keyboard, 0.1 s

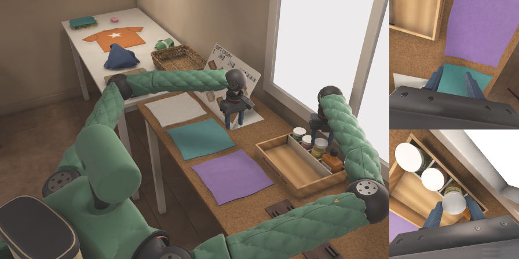R 474 938 1177, 0 100 0, 99 0 -16, 54. L 129 897 1264, 0 100 0, -90 0 -44, 51. Base. Camera 1057, -2 59 81, 100 4 0

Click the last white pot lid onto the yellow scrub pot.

R> f1 x10
